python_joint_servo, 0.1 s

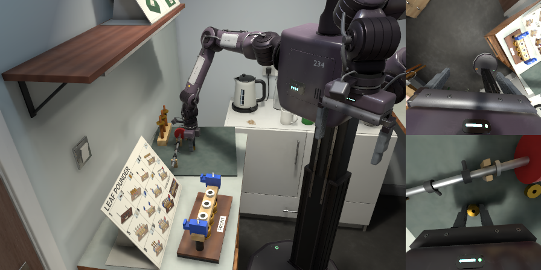R joints 64 90 -130 85 -25 5 -41, 196 -580 27, 0 0 -100, -78 -62 0, 28. L joints -12 146 29 101 -83 55 126, 432 298 575, 0 0 -100, 0 -100 0, 110. Torso joints 945. Base. Camera 975 542 930, -52 -68 -52, -78 62 -4
right.servo_j([1.124, 1.574, -2.265, 1.477, -0.434, 0.085, -0.717])
right.gripper.move(0.028)
left.servo_j([-0.204, 2.555, 0.500, 1.761, -1.442, 0.956, 2.197])
left.gripper.move(0.110)
torso.move(0.945)
base.move(0.000, 0.000, 0.000)

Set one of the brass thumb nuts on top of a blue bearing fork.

right.servo_j([1.159, 1.635, -2.210, 1.546, -0.524, 0.046, -0.763])
right.gripper.move(0.024)
left.servo_j([-0.203, 2.553, 0.499, 1.762, -1.443, 0.955, 2.196])
